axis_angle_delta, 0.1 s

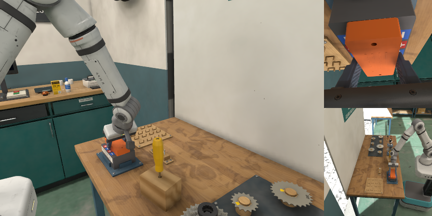R 442 292 77, -9 61 -78, -99 -16 -1, 52. Camera 319 -433 446, 39 87 -31, 91 -42 -3

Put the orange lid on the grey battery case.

position: 0.0 0.0 0.0; rotation: -0.98 -0.18 -0.01 0.5; gripper: 6.6
